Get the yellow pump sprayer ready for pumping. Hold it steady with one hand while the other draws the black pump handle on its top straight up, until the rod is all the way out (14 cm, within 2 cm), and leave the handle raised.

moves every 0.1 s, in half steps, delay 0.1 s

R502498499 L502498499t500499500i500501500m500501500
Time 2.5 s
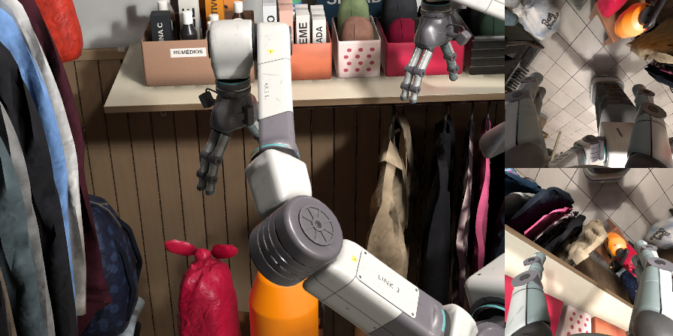C527 R585663653500600500426500433126t500425646i512574647m488574647e670648640 L486669580500600500574500567126t500575645i512426647m488426647e509654496

R495506499t500506500i500494500m500494500 L505506504503502501500t500494500i500506500m500506500
R481518499501502502500t500512500i500489500m500489500 L507520512508506502500t500488500i500512500m500512500
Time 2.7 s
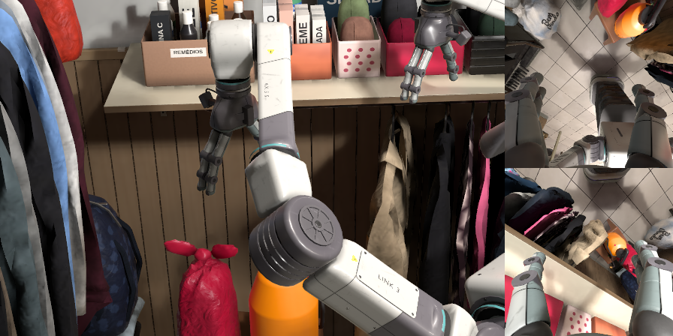C527 R585663653500600500426500433126t500425646i512573647m488573647e670648640 L486669580500600500574500567126t500574646i512427647m488427647e509654496

R466534501500504504500t500511500i500489500m500489500 L508538526516512504500t500489500i500511500m500511500
R453546502501506506500t500509499i500490499m500490499 L509554536522516506500t500493502i500505501m500505501
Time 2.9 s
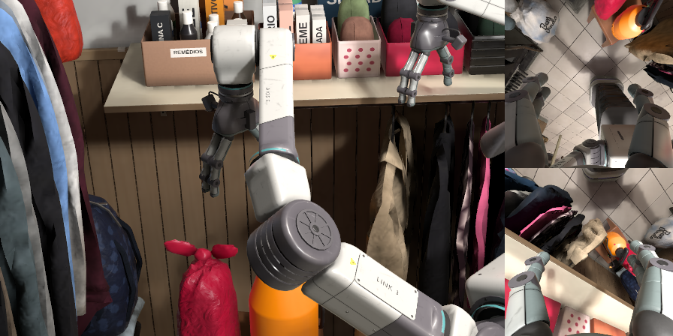C527 R581667653499600500425499434110t500436646i512563647m488563647e668649641 L487674583499600506577497563110t500564646i512437647m488437647e507657494

R445554501502508508500t500507500i500489500m500489500e471512510 L512564541525518507500t500503500i500501500m500501500e465550483
R438558501502508508500t500506500i500489500m500489500e467510507 L514572545527520507500t500501499i500501499m500501499e460560482
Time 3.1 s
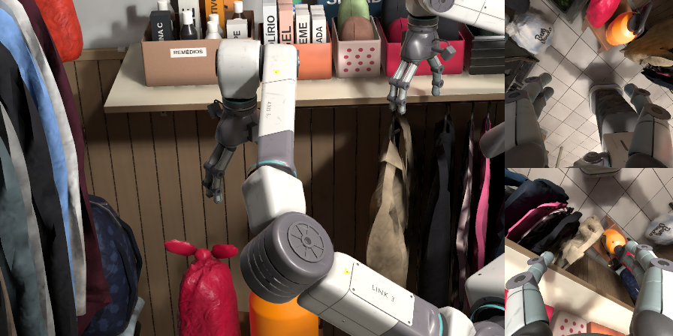C527 R575673653496600501423498436100t500440646i512557647m488557647e666650642 L488681588497599515582494557108t500564647i512438647m488438647e503661491

R436560502502506508500t500506500i500488500m500488500e458524519 L513574548529520506500t500499498i500502499m500502499e461568483
R439558503502506508500t500506500i500489500m500489500e454534524 L512572549532520507500t500497500i500502500m500502500
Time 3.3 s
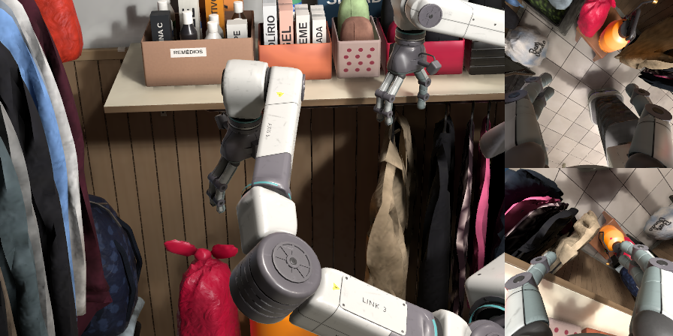C527 R567680654494600502421496438089t500444646i512550647m488550647e662652644 L489690594496596526586490550107t500564646i512439647m488439647e499668488

R442558503501508506500t500507500i500489500m500489500 L512574549529518506500t500485502i500511502m500511502
R442556503501508506500t500508500i500495500m500495500 L513572548529518506500t500499500i500499500m500499500
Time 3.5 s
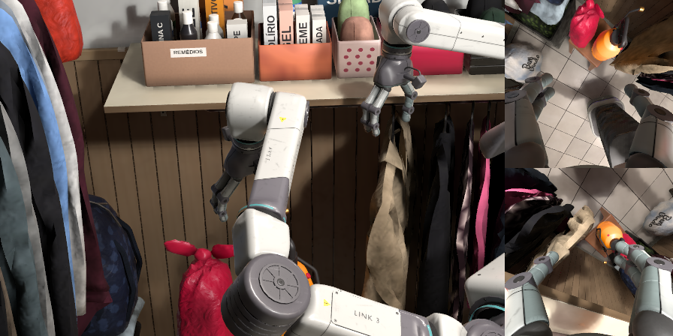C527 R562685654492600502420495440081t500447646i512545647m488545647e660654645 L490696598496594534589488544104t500562646i512440647m488440647e498672487

R442554503502508508500t500509500i500495500m500495500 L514572549532518507500i500497499m500497499
R441556502504506507500t500509500i500496500m500496500 L514576549532520507500i500495499m500495499
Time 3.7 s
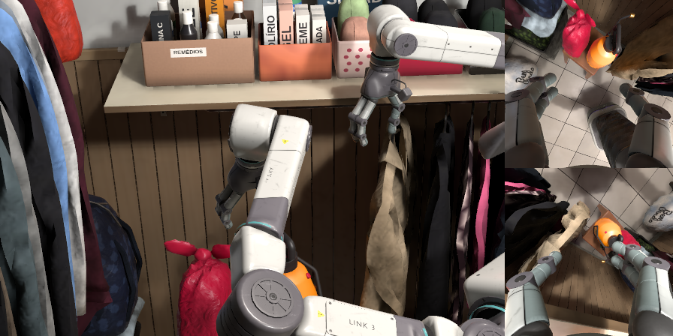C527 R555691655490600503418494442072t500452646i512541647m488541647e656656646 L491704604496590544592486537097t500557647i512443647m488443647e495677485

R442556503503506505500t500509500i500496500m500496500e452518500 L512576549532518507500e486546487
R445556504502506503500t500502499i500495499m500495499e450516497 L511576547532516507500e490542490
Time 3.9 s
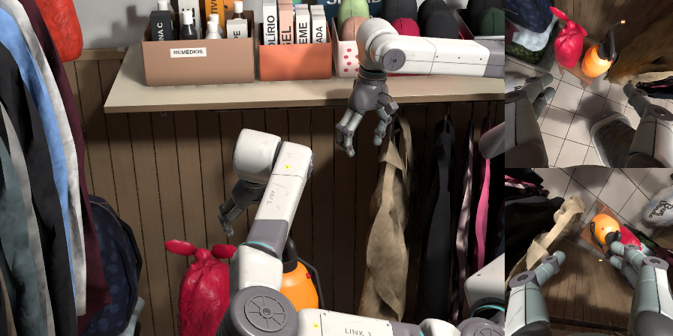C527 R547700655488599505417493445063t500459646i512538647m488538647e649659647 L493715611498582557595484526104t500562646i512440647m488440647e493685482

R445552504503508505500t500512498i500488498m500488498e450520497 L513574548532518507500e490544494
R446554503501508506500t500502500i500499500m500499500e448526498 L513574548532518507500e489548502
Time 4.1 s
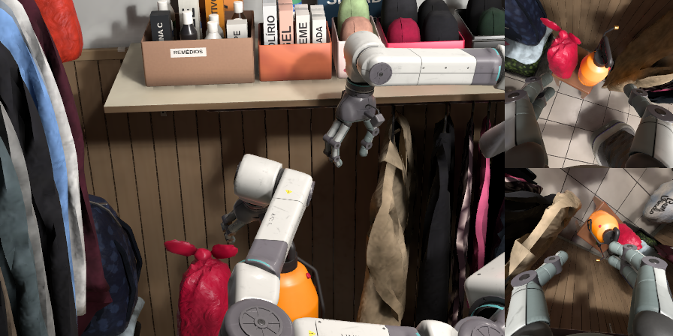C527 R542704656488599505416493446059t500460645i512536646m488536646e647660646 L494721615499577564597484521104t500562646i512440647m488440647e493687481

R445554504501506506500i500503501m500503501e444528495 L513578548532516507500e491550508
R444554502502506503500e442530492 L513578548533514506500e489552513
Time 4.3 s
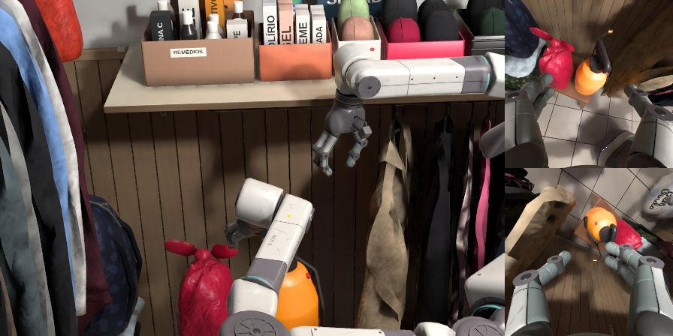C527 R536710656486599506415491449051t500464645i512533646m488533646e642662646 L495729620502569573598485512105t500562646i512440647m488440647e491692481

R445552501504506502500e441530490 L515574547534516508500e489554518
R447554500502506503500e442532487 L516576544533516509500e491564524
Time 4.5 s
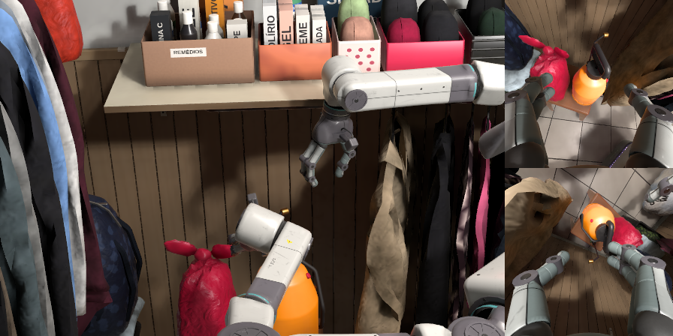C527 R528718657486599508413491451057t500462646i512536647m488536647e633666645 L497740627505557582599487503105t500562646i512440647m488440647e490700482

R448552502502506503500 L518572543533514509500e493576527
R453552502504506502500 L517572541532512507500
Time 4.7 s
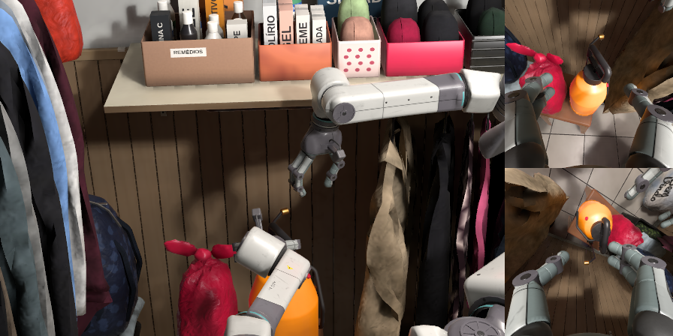C527 R522724657485598509412491453057t500462646i512536647m488536647e628669643 L498748632508547588599490496105t500562646i512440647m488440647e489708485

R454548501504504502500 L517566538530512508500
R456546500502504503500 L518566536528512509500
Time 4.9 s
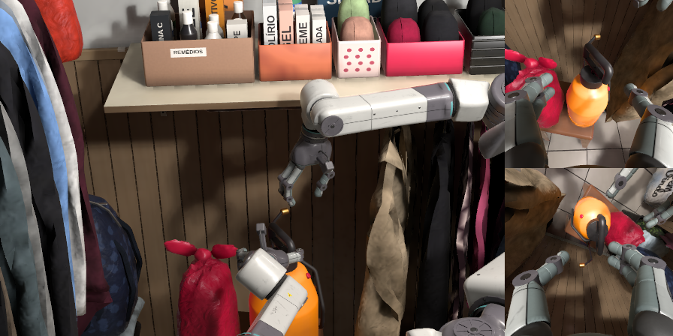C527 R518728657485598510412491454057t500462646i512536647m488536647e625670642 L500753635511540591599492492105t500562646i512440647m488440647e489713486

R462542501501504502500 L515558530526510508500
R470532501503504501500 L512546521521508504500
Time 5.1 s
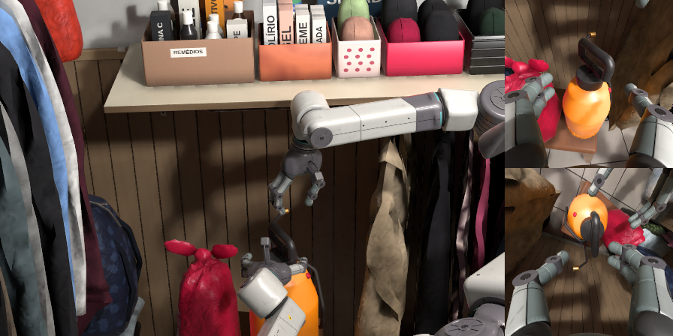C527 R511735657484598511411490456057t500462646i512536647m488536647e618676640 L502762640514530594599497486105t500562646i512440647m488440647e492732489

R481522499 L510530513515504503500
R493508500 L507512508508502502500
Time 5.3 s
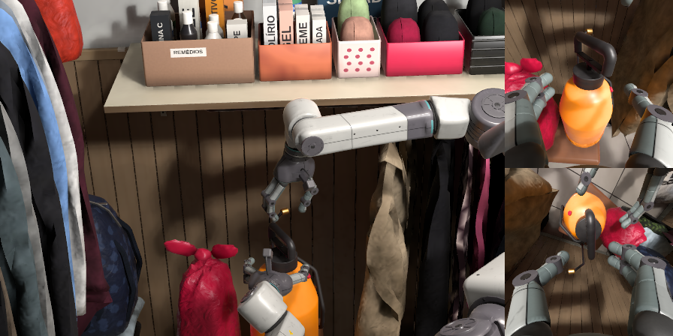C527 R509738658484598512410491457057t500462646i512536647m488536647e615678638 L503766642516524596599499484105t500562646i512440647m488440647e494739490

L505504504
R503498498
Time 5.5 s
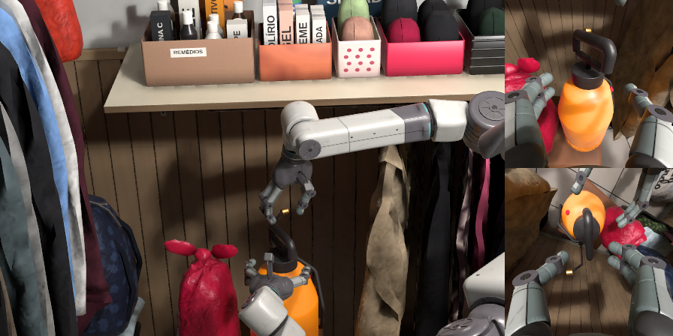C527 R508738658484598512410491457057t500462646i512536647m488536647e614679638 L503766642517523596599500483105t500562646i512440647m488440647e495741490

hold
hold
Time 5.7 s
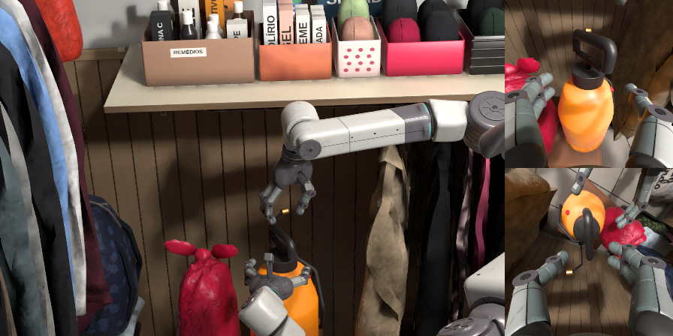C527 R508738657484598512410491457057t500462646i512536647m488536647e614679638 L503766642516523596599500483105t500562646i512440647m488440647e495741490

hold
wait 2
R507494500 L503494498
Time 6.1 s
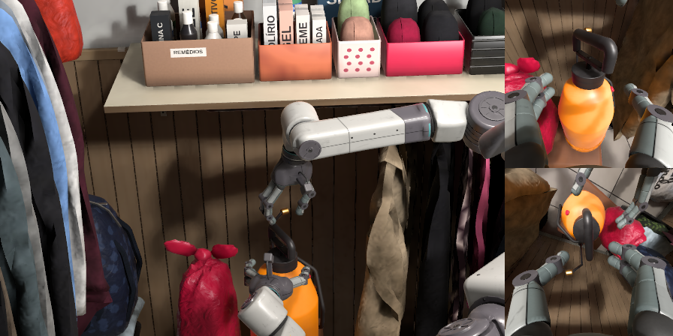C527 R508738657484598512410491457057t500462646i512536647m488536647e614679638 L503766642516523596599499483105t500562646i512440647m488440647e495741490

L506494499
R506494499 L504494500
